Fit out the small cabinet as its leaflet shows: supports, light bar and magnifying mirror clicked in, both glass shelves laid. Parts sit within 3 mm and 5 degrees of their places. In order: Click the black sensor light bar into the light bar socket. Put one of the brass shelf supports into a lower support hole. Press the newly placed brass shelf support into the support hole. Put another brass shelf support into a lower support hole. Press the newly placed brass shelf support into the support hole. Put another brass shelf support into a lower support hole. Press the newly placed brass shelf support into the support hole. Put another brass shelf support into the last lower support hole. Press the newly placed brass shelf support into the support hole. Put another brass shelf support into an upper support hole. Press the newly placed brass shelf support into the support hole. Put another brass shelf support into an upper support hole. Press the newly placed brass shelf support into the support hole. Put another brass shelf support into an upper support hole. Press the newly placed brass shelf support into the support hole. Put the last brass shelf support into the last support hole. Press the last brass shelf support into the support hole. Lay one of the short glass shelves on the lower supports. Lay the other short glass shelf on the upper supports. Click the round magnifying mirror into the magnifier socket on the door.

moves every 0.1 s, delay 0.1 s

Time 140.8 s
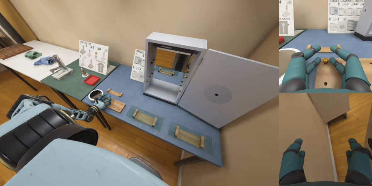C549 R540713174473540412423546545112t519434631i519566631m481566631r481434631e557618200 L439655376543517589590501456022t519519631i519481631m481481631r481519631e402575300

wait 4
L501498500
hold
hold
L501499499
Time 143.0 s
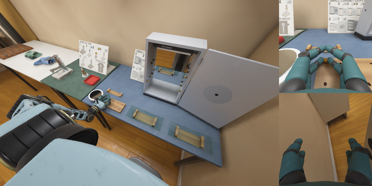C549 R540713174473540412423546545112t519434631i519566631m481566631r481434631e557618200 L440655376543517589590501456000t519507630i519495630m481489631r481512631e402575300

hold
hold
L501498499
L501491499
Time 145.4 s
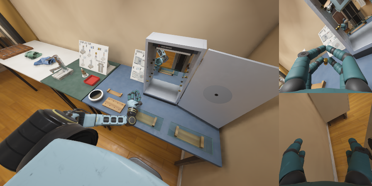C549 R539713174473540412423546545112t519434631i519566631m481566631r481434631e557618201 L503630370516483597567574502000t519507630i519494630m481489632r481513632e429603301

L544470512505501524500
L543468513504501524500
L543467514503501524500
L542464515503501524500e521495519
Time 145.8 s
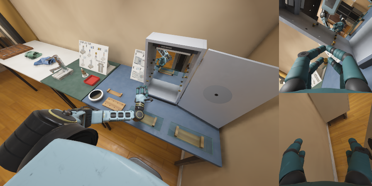C549 R539713174473540412423546544112t519434631i519566631m481566631r481434631e557618201 L518620375521484596544590506000t519507630i519494630m481489632r481513632e436603305

L541461516502501524500e521492521
L537457519499501524500e518488522
L531454520497501522500
L524454521495502520500
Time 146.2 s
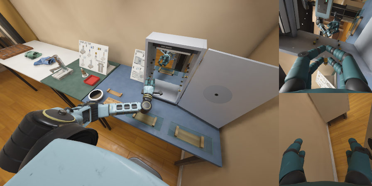C549 R539713174473540412423546544112t519434631i519566631m481566631r481434631e557618200 L531607381525490596518598506000t519507630i519494630m481489632r481513632e443600312

L517457520495502517500
L507466518496501513500
L499477514497501508500
L495487509
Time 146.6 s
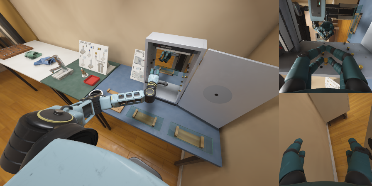C549 R539713174473540412423546544112t519434631i519566631m481566631r481434631e557618200 L534595388527499596502600501000t519507630i519494630m481489632r481513632e445595317

L496493504499500502500
L498497501
hold
hold
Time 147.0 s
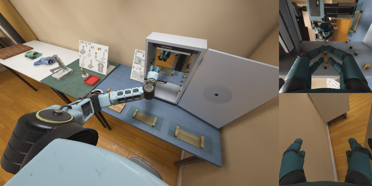C549 R539713174473540412423546545112t519434631i519566631m481566631r481434631e557618200 L534593389527500596500600500000t519507630i519494630m481489632r481513632e445594318

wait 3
L498500498
hold
hold
L499499499
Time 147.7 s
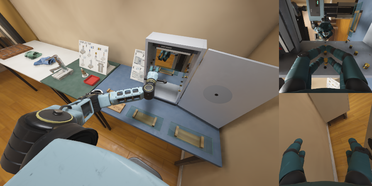C549 R539713174473540412423546545112t519434631i519566631m481566631r481434631e557618200 L533594389527500596500600500000t519507630i519494630m481489632r481513632e444594318

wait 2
L497498501
L493498503
L491498503
L491499503
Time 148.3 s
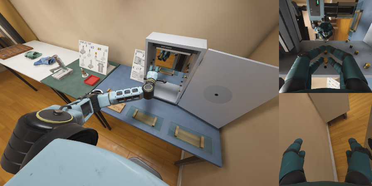C549 R539713174473540412423546545112t519434631i519566631m481566631r481434631e557618200 L532593390527500596500600500000t519507630i519494630m481489632r481513632e443594318

L492499502
L493499502
hold
L498499500
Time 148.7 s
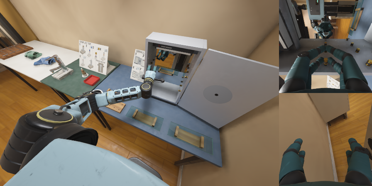C549 R539713174473540412423546545112t519434631i519566631m481566631r481434631e557618200 L529593391527500596500600500000t519507630i519494630m481489632r481513632e441593318

hold
hold
L497499500t500499499i500501499m500506497r500494497
L496499501t500504500i500496500m500500498r500499498
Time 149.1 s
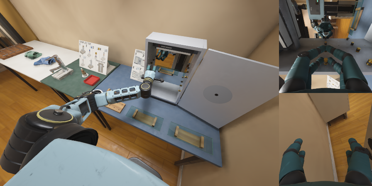C549 R539713174473540412423546545112t519434631i519566631m481566631r481434631e557618200 L529593391527500596500600500000t519507630i519494630m481489632r481513632e440593318

Lt500510501i500489501m500494499r500504499
L499499499t500511501i500488501m500492499r500506499
L505499496m500492500r500506500
L512497492m500496500r500504500
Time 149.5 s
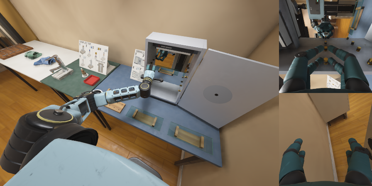C549 R539713174473540412423546545112t519434631i519566631m481566631r481434631e557618200 L528593392527500596500600500016t519517631i519485631m481484631r481517631e440593318

L513492492
L509486494
L501486498
L494489501
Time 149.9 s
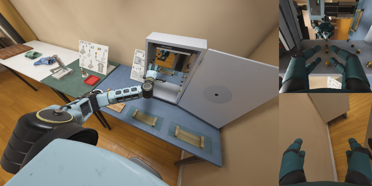C549 R539713174473540412423546544112t519434631i519566631m481566631r481434631e556618200 L532591390527500596500600500021t519519631i519481631m481481631r481520631e443593318

L489494503r500499500
L486497505
L485499506r500499500
L482499508
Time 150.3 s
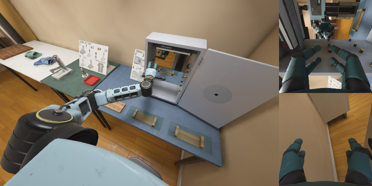C549 R539713174473540412423546545112t519434631i519566631m481566631r481434631e556618200 L529589391528500596500600499021t519519631i519481631m481481631r481520631e439592319

Le489493502
hold
Lr500498500
L485500507
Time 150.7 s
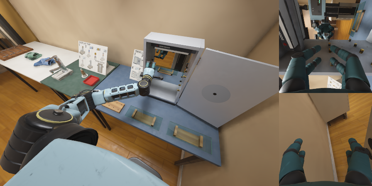C549 R538714175473540413423546545112t519434631i519566631m481566631r481434631e554618201 L527588392529501596501600499021t519519631i519481631m481481631r481520631e435591320

hold
Lr500497500
L495502501501498502500t500498499i500504499m500503499r500495499
L514504488t500494498i500509497m500509497r500490497
L526511473500499503500t500490497i500515495m500514495r500485495
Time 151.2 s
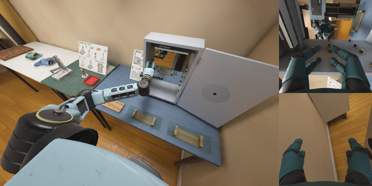C549 R538714175473540412423546545112t519434631i519566631m481566631r481434631e554618201 L528589391528500596502600499019t519518631i519483631m481482631r481519631e437592320

L531519457498501503500t500490497i500515494m500515495r500484494
L526527448497503503500t500503502i500495502m500495502r500504502
L514534445495504503500
L501539445494504503500
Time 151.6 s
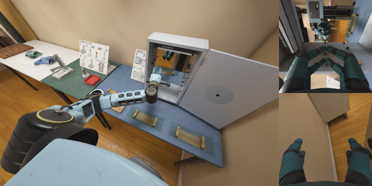C549 R539713174473540412423546545112t519434631i519566631m481566631r481434631e557618200 L538596377529504596498600497004t519512630i519492628m481490628r481510629e446598315

L491542446493503503500i500494502
L485543448493503503500m500498501e481510482
L482543449493503503500r500501500e479508483
L480543449492503503500
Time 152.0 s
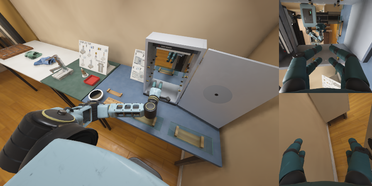C549 R539713174473540412423546545112t519434631i519566631m481566631r481434631e557618200 L536610359533512594494599489017t519517631i519484631m481483631r481516631e440602309

L478543449492503504500
L475542449491503504500
L472541450490503504500
L470540451489503504500
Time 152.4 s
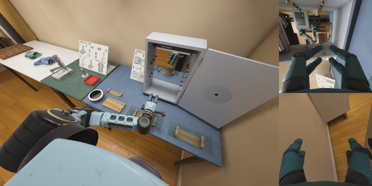C549 R539713174473540412423546545112t519434631i519566631m481566631r481434631e557618200 L528624343536522591489597480017t519517631i519483631m481483631r481517631e432603302

L468539452489503504500
L467539452488503504500
L466538453488503504500e476492487
L469535457488503504500
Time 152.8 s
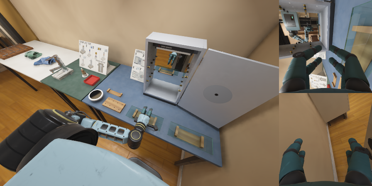C549 R539713174473540412423546545112t519434631i519566631m481566631r481434631e557618200 L517638326538535585484593468017t519517631i519483631m481483631r481517631e423602297

L473529465490502503500
L480520475493501502500
L488512485
L495506493498500501500
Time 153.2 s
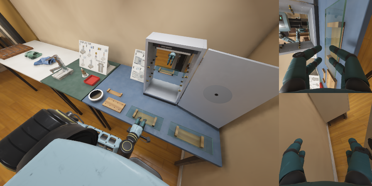C549 R540713175473540412423546545112t519434631i519566631m481566631r481434631e557618200 L509647315539545580480589459017t519517631i519483631m481483631r481517631e418600294

hold
L500500499
hold
hold
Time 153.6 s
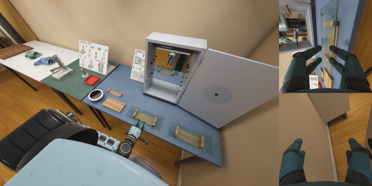C549 R539713174473540412423546545112t519434631i519566631m481566631r481434631e557618200 L508648314538547580480589458017t519517631i519483631m481483631r481517631e418600294

hold
L500500500
hold
L500501501
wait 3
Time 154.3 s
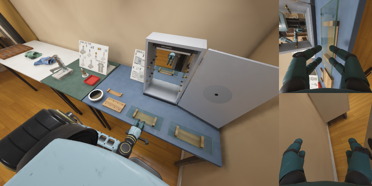C549 R540713174473540412423546545112t519434631i519566631m481566631r481434631e557618200 L508649315538547580480588458017t519517631i519483631m481483631r481517631e418600294

L500513501
L500525503499501500500
L502529509
L506524517
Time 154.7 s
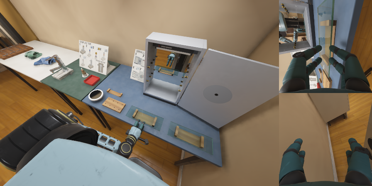C549 R539713175473540412423546545112t519434631i519566631m481566631r481434631e557618200 L508655316539547579479588458017t519517631i519483631m481483631r481517631e419601294

L511515526
L515507533
L516501535
L515499532
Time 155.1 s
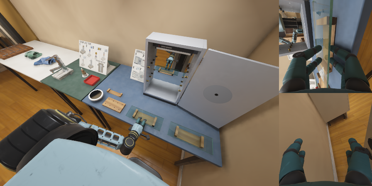C549 R539713174473540412423546545112t519434631i519566631m481566631r481434631e557618200 L512659326539547579479588458017t519517631i519483631m481483631r481517631e423602296

L510499521
L505499510
L502499503
hold
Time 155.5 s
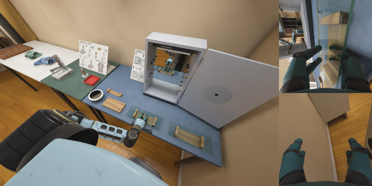C549 R539713174473540412423546545112t519434631i519566631m481566631r481434631e557618200 L515659331539547579479588457017t519517631i519483631m481483631r481517631e424602298

hold
Lt500494500i500505500m500505500r500495500
hold
Lt500494500i500505500m500505500r500495500
Lt500500499i500505500m500505500r500495500
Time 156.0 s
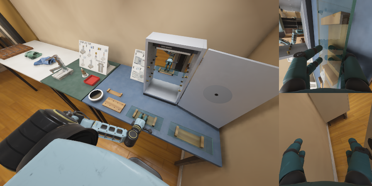C549 R539713174473540412423546545112t519434631i519566631m481566631r481434631e557618200 L515659331539547579479588457009t519512632i519487631m481486631r481513631e425602298

Li500505500m500505500r500495500
Li500505500m500505500r500499500
Lt500494498i500508497m500507497r500491496
Lt500483492i500524486m500524486r500474485
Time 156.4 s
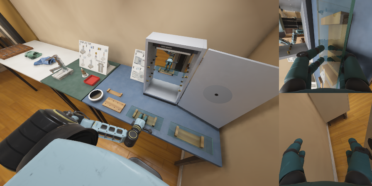C549 R539713174473540412423546545112t519434631i519566631m481566631r481434631e557618200 L515659331539547579479588458006t519513631i519490632m481490632r481512632e425602298

Lt500473485i500536473m500536473r500461472
Lt500472482i500539467m500539468r500459467
L499500499501500500500t500473483i500538468r500460468
L499499499504500499500i500538469
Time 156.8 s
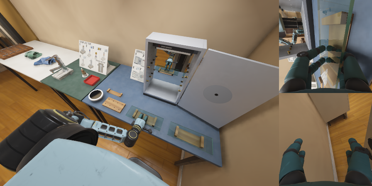C549 R539713174473540412423546545112t519434631i519566631m481566631r481434631e557618200 L515658331539546579480589458001t519510630i519493630m481493630r481509631e425602298

L499497499507500497500m500537470
L499495499512500495500e503503498
L500493499515500493500
L501491499516500492500
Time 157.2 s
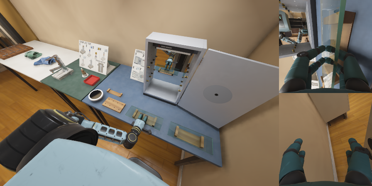C549 R539713174473540412423546545112t519434631i519566631m481566631r481434631e557618200 L515657331541535584484594469000t519508628i519493630m481492630r481508630e425603297

L502489500516499492500t500476485i500538468m500538469r500462470
L505483504515499490500
L509476509515499488500
L516466517513499486500
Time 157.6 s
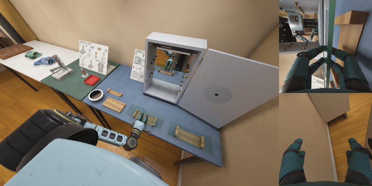C549 R539713174473540412423546545112t519434631i519566631m481566631r481434631e557618200 L517652333543514589496599486000t519508628i519492630m481492630r481507629e428605295

L521458523510499486500
L526451528505499487500t500477486i500539467m500539467r500463471
L528448530501500489500e510495518
L529447532497500491500e511493520
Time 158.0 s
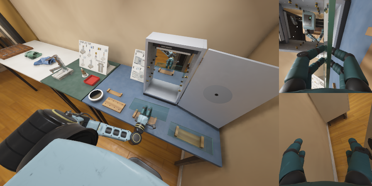C549 R539713174473540412423546545112t519434631i519566631m481566631r481434631e557618200 L525637342543501590511599494000t519508628i519492630m481492630r481507629e431605299

L530447533494500492500e512492521
L531447533492501494500
L531449532491502495500
L527456527491502496500
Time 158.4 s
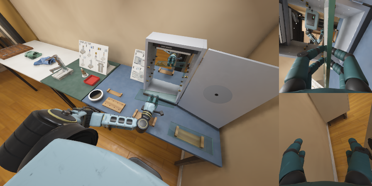C549 R539713174473540412423546544112t519434631i519566631m481566631r481434631e557618200 L535620353544505590519597485000t519508628i519492630m481492630r481507629e436603305

L522465521492502496500
L513477513
L507487507
Lt500477487r500464472
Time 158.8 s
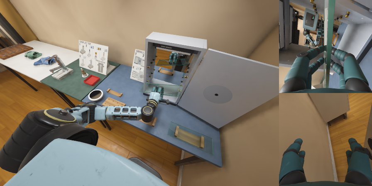C549 R539713174473540412423546544112t519434631i519566631m481566631r481434631e557618200 L541611359545510589522595478000t519508628i519492630m481492630r481507629e440601309

L500497500500500500500
hold
hold
hold
hold
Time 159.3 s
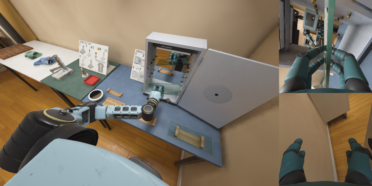C549 R539713174473540412423546544112t519434631i519566631m481566631r481434631e557618200 L541611359545510589522595478000t519508628i519492630m481492630r481507629e440601309

hold
L499499497
hold
hold
Li500539466r500464473
L500498499
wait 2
L506498511501500499500
